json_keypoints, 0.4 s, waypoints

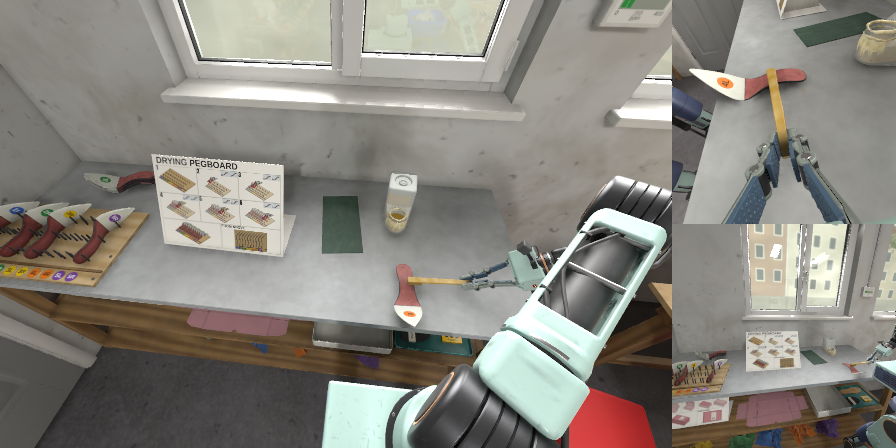R 438 -204 44, 2 78 -63, 100 4 8, 13. Base. Head 6 49. Camera -2 143 763, 66 7 -75, 10 -99 0
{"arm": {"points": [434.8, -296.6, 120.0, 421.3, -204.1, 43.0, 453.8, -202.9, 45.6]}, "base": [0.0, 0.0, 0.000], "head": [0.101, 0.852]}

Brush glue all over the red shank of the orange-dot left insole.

{"arm": {"points": [435.4, -305.8, 120.8, 423.7, -214.0, 43.1, 452.8, -212.9, 45.4]}, "base": [0.0, 0.1, 0.000], "head": [0.098, 0.850]}
